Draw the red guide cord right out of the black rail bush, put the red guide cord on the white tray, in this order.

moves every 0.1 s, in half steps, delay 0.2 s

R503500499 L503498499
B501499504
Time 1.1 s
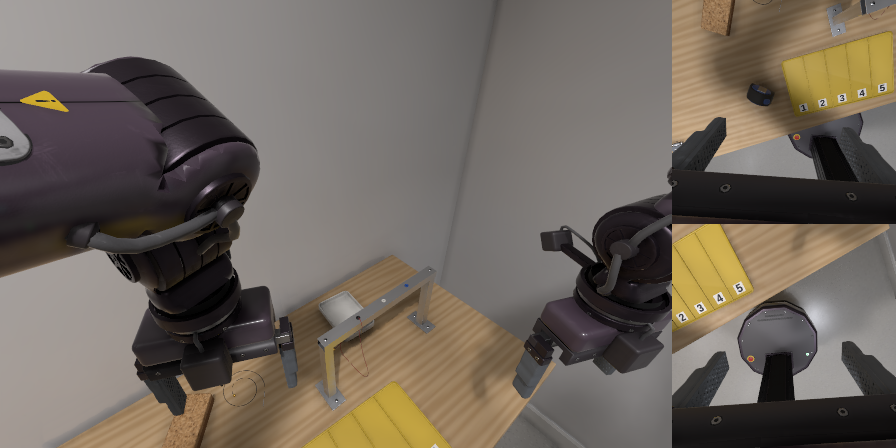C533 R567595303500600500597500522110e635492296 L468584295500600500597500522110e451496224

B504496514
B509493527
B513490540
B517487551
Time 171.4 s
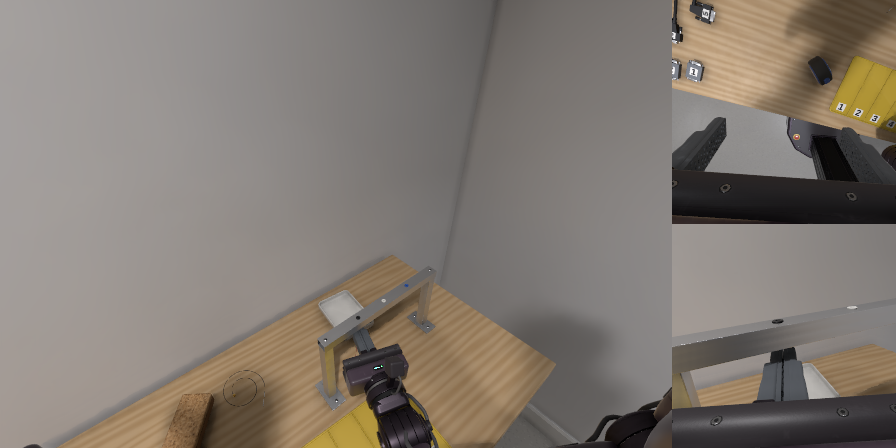C533 R504630355470496595596501530000e595613287 L445584257500600500568500573110e470495190

hold
hold
hold
hold
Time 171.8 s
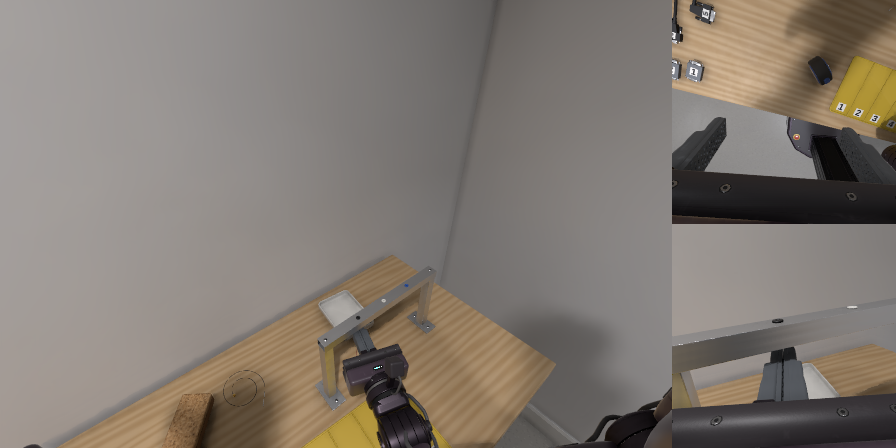C533 R504630355470496595596501530000e595613287 L445584257500600500568500573110e470495190

R504510501
R504506501497500497511e503498492
R504504501e501498490
hold
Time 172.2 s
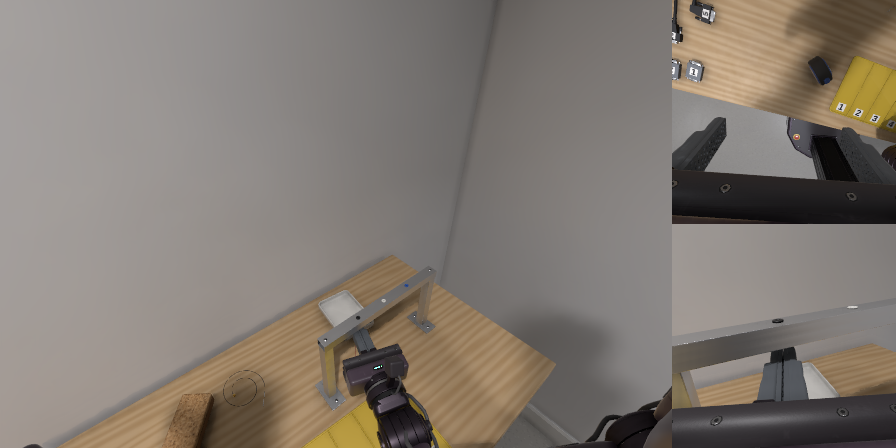C533 R504630355470496595596500530001e595613286 L445584257500600500568500573110e470495190

hold
hold
hold
hold
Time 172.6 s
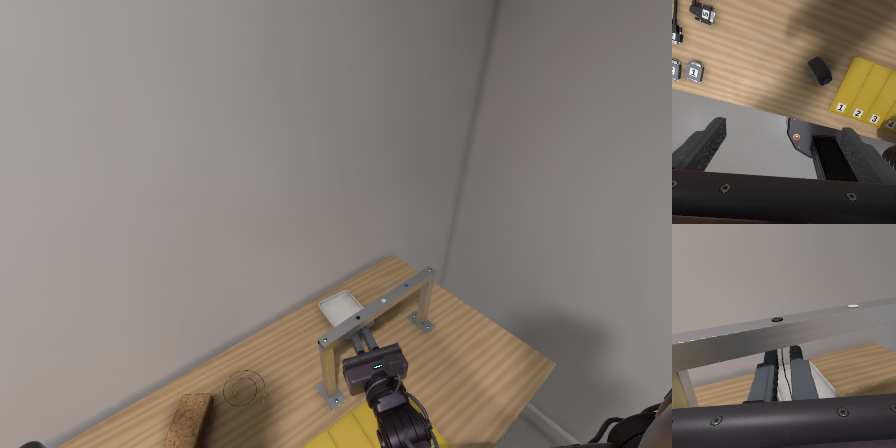C533 R504631356470497595596500530011e596613286 L445584257500600500568500573110e470495189

hold
hold
hold
R504500499
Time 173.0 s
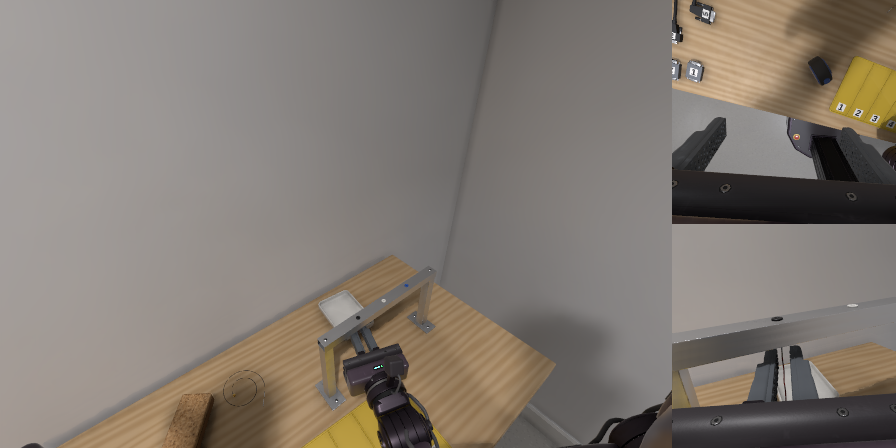C533 R504631356470497595596500530011e596613286 L445584257500600500568500573110e470495189

hold
hold
hold
hold
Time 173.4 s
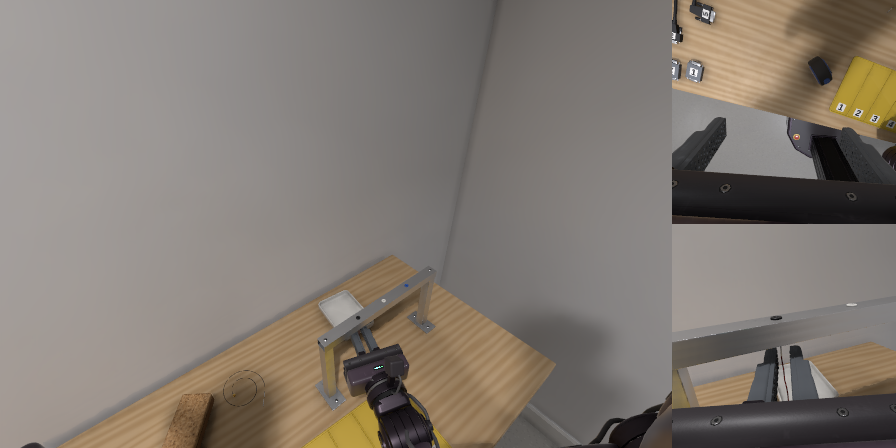C533 R504631355470497595596500530011e596613286 L445584257500600500568500573110e470495189

hold
hold
hold
hold
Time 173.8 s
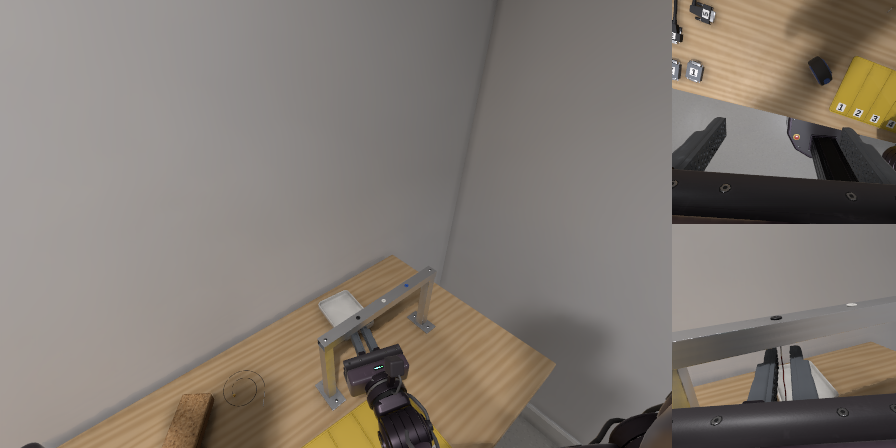C533 R504631356470497595596500530011e596613286 L445584257500600500568500573110e470495189

hold
hold
R502492501
R502484501
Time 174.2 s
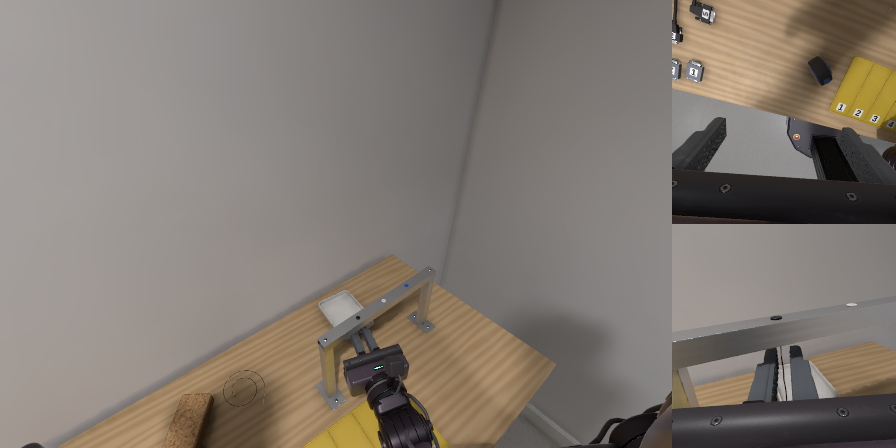C533 R504631356470497595596500530011e596613286 L445584257500600500568500573110e470495189

R503484499
R504488499
hold
R502496501
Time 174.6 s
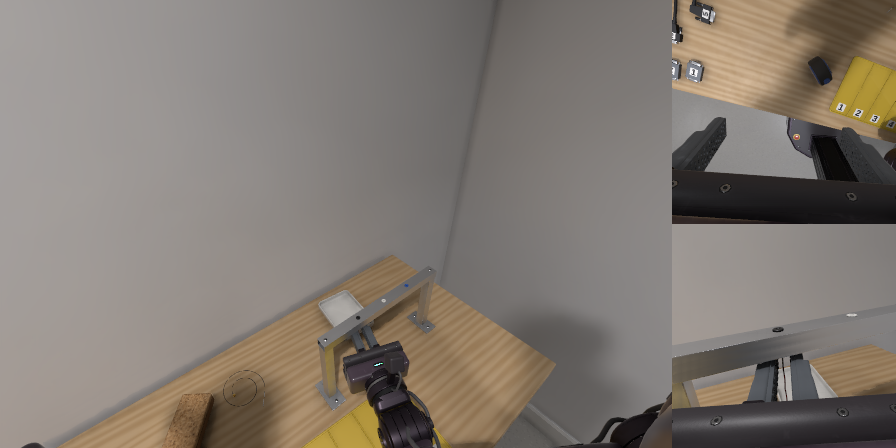C533 R504628355470497595596500530011e596613286 L445584257500600500568500573110e470495189

R502498501500500500489
hold
hold
hold
hold
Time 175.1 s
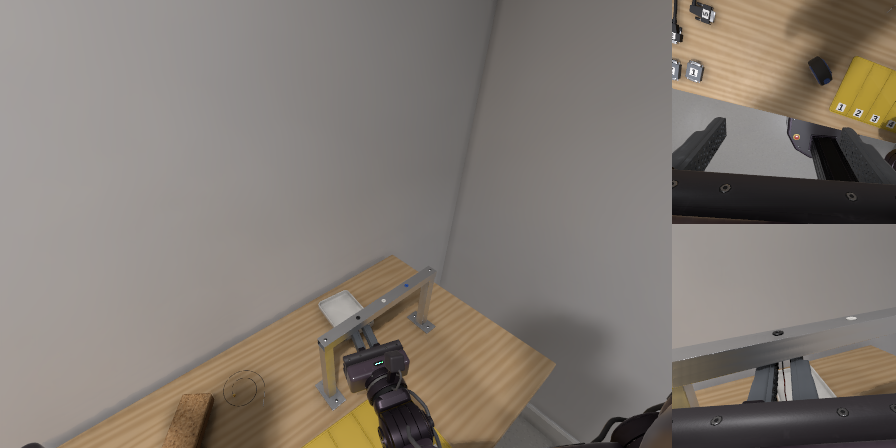C533 R504628355470497595595500530000e596613286 L445584257500600500568500573110e470495189

R504500501
R504502501
R504504501
R504506501
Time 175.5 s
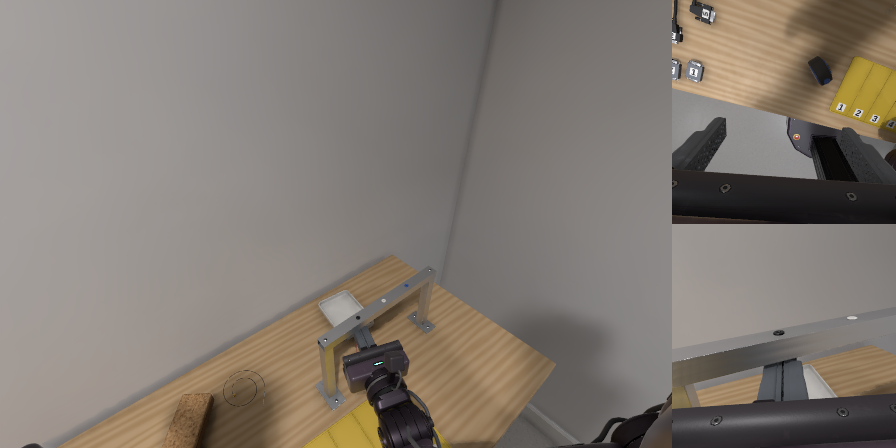C533 R504628355470497595596500530000e596613286 L445584257500600500568500573110e470495189

R504508501500500500500
hold
hold
hold
